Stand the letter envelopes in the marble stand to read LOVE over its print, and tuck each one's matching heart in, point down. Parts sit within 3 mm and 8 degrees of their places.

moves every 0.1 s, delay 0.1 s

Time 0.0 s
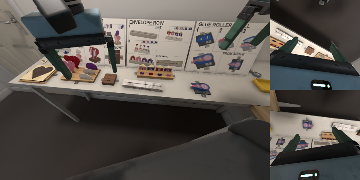C550 R580532324500600499403500478110e625490262 L469540301499600500403499478110e402499267

hold
B504499495
B513498484
B526496468
B538493453
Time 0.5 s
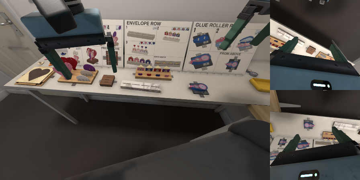C550 R580532324500600500403500478110e624490263 L469540301499600500403499478110e401499265

B547491441
B553490433
B555489430
B554489432
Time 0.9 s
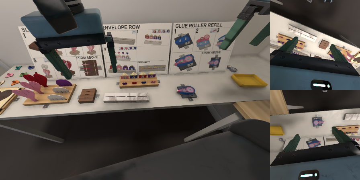C550 R580532324500600499403500478110e624490262 L469540301499600500403499478110e401499261

B550490437
B542492446
B532494459
B519496475
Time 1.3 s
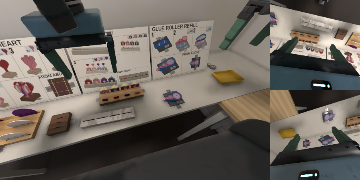C550 R580532324500600499403500478110e624490261 L469540301499600499403499478110e401499262

B507498490
hold
hold
hold
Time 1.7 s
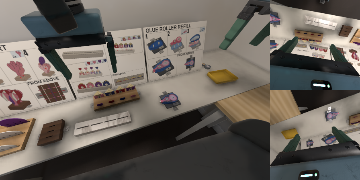C550 R580532324500600499403500478110e625490262 L469540301499600500403499478110e402499267

hold
hold
hold
L500501500500499500460
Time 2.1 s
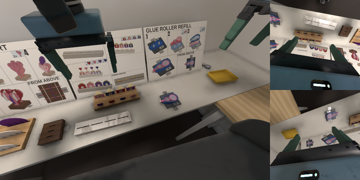C550 R580532324500600499403500478110e625490262 L469540301499600500403499478110e402499267

L500505504499494501460
L500510508497488501460
L500513511496484501460
L500515512497482502460
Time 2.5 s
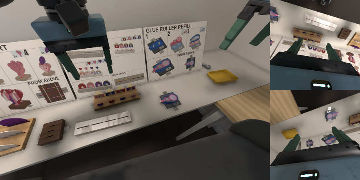C550 R580532324500600499403500478110e625490262 L469543303498600497406497466073e403500268

L500515512497482502460
L500514511496482502465
L500514511496482501500
L501515512497482501500e507503505
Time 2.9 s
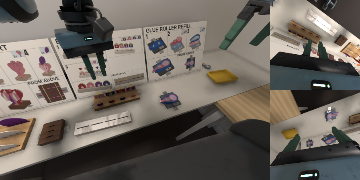C550 R580532324500600499403500478110e625490262 L469549308497599490419492442017e406502271

L501515512497482502500
L501514512497482502500
L501514511497482502500
L500514511496482502500
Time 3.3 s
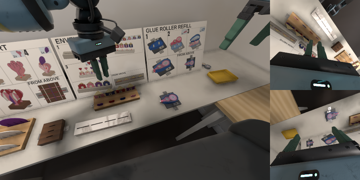C550 R580532324500600499403500478110e625490262 L469556313498599485438487423017e410504274

L501514512496483501500
L501515512497483501500
L501515512497482502500
L501514512497482502500
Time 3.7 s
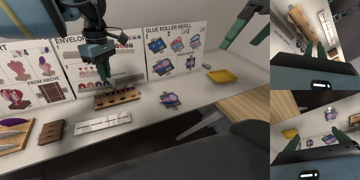C550 R580532324500600499403500478110e625490262 L470562318500598479460481410017e413508277

L501514512497482502500
L501514512496482501500e508507505
L501515512496482501500e508506504
L501515512497482502500e508508505
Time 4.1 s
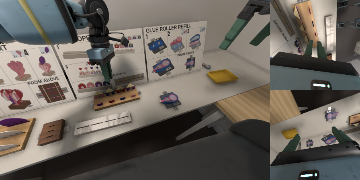C550 R580532324500600499403500478110e625490262 L470569324505596474490474404017e418512280

L501514512497483502500
L501514512497482502500
L501515512496482502500
L501515512497482501500
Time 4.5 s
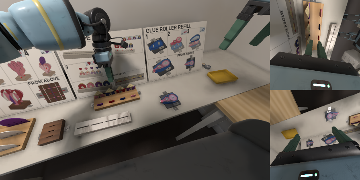C550 R580532324500600499403500478110e625490262 L471575329508595471514470406017e421516282

L502518511497483501500
L502520509497484502500
L503520504498489501500
L503518500499494500500
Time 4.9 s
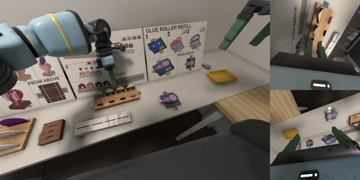C550 R580532324500600499403500478110e625490262 L472583333513594469537466413017e424522284

L501511498
hold
hold
hold
hold
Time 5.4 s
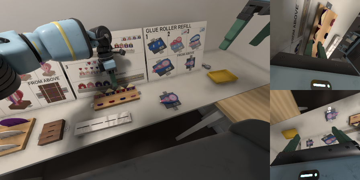C550 R580532324500600499403500478110e625490262 L472586332514594469539466415017e424524285

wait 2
L503506499
L505513497500500501500
L505519494
L503520494
L502518494
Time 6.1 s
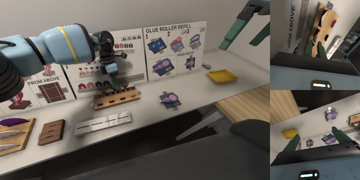C550 R580532324500600499403500478110e625490262 L474592331513594469539466415017e423527285

L502515495
L501508497
hold
L500500500
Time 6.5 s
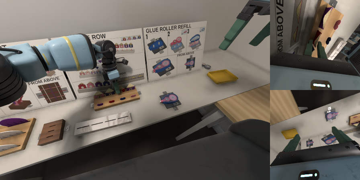C550 R580532324500600499403500478110e625490262 L474597329514594469539466415017e423529285

L500500500500500500490
hold
hold
hold
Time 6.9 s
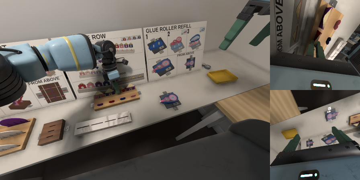C550 R580532324500600499403500478110e625490262 L474597329514594469540466415008e423529285

hold
L500500501500500500497
hold
L500500500
hold
L500498500
L500491500e500492499
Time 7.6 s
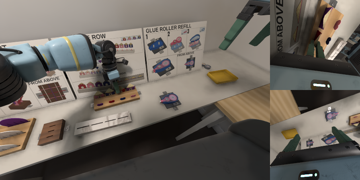C550 R580532324500600499403500478110e625490262 L474597329514594469539466415008e423529285

L500482500e500487498
L499471498e496482495
L496464494
L488472483
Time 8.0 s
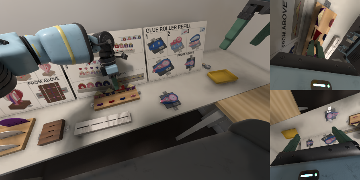C550 R580532324500600499403500478110e625490262 L474588328514594469540467414008e422524284

L480483473500501500500
L473493465
L469498459499502500500
L468500456e456490473
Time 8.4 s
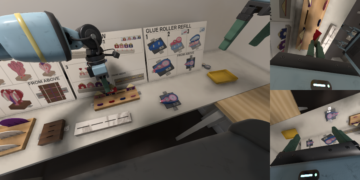C550 R580532324500600499403500478110e625490262 L465582316513594470539467414008e409517278

L467500455500502500500e457490469
L467500455e459493467
L467501456499502500500e462496466
L468501457
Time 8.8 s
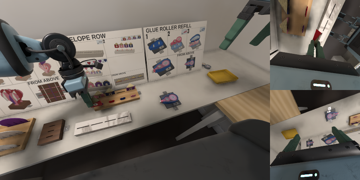C550 R580532324500600499403500478110e625490262 L451581297513594470536467413008e390512265

L470503460499502500500
L477512469
L485520480
L493522491
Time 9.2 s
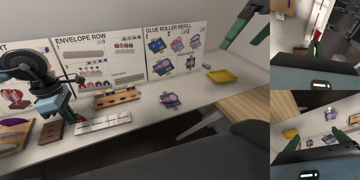C550 R580532324500600499403500478110e625490262 L439586281512594469534466412008e375515250

L498519497
L500512500
L500504500
hold
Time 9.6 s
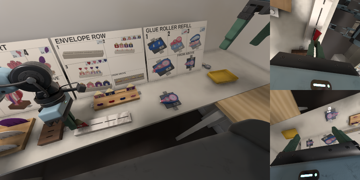C550 R580532324500600499403500478110e625490262 L439591280512594468534466412008e375518251

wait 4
L500501501
L500502501
L500503502
L500504503
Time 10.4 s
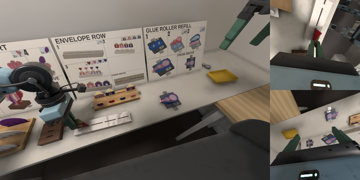C550 R580532324500600499403500478110e625490262 L439591281512594468534466412008e375518251

L500504502
L500505499
L500505498e499499499
L500505499e500499500
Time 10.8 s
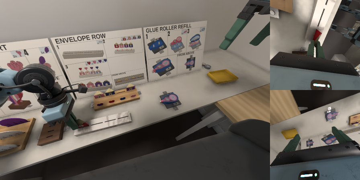C550 R580532324500600499403500478110e625490262 L439593281512594468534466412008e375519252

L500505501e500501501
Le500501501
L500501500500500499510
hold
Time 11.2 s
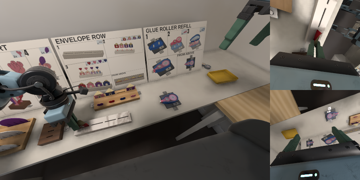C550 R580532324500600499403500478110e625490262 L439595281513594468534466412013e375519252

hold
hold
hold
hold
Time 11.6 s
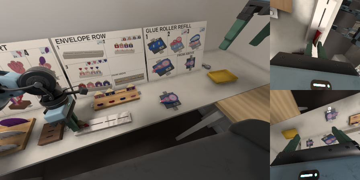C550 R580532324500600499403500478110e625490262 L439595281513594468534466412018e375519252

L499492503
L498483506
L497474511
L497471516
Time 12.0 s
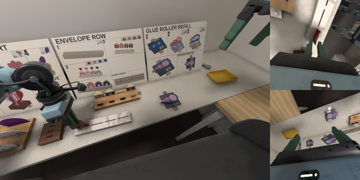C550 R580532324500600499403500478110e625490262 L438590283513594468534466412018e375518251

L501479527500499501500e513490512
L505491538e520494522
L509498546500498500500e525500529
L510500550e528504531
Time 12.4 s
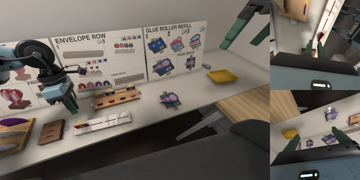C550 R580532324500600499403500478110e625490262 L439583299513594468536466413018e383515259

L510501552500498500500e531507531
L510502550500498500500e534507530
L509504541501498500500e529508524
L507507530501498500500
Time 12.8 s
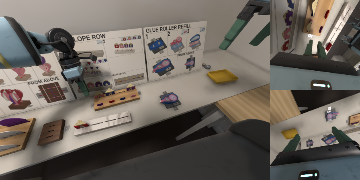C550 R580532324500600499403500478110e625490262 L444583319514594468538465414018e396518272

L505512516
L504514505
L502510500
hold
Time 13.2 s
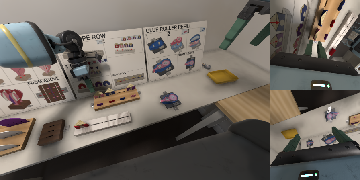C550 R580532324500600499403500478110e625490262 L445588323515594469539466415018e400521275

hold
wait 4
L501505498
L501511496500500501500
L501516495
